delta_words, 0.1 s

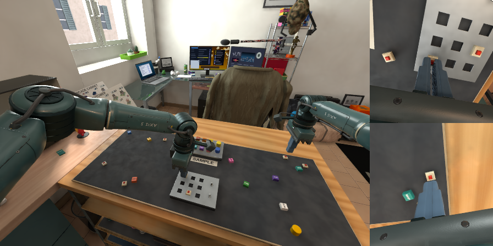R 441 432 477, 0 100 -1, 21 1 98, 0. L -3 449 369, 0 100 0, -29 0 -96, 5. Base. Camera 495, 0 53 85, 100 0 0

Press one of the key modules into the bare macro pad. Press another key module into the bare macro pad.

R down 1 tipaway 0 open 1 L up 1 close 5 B500500500
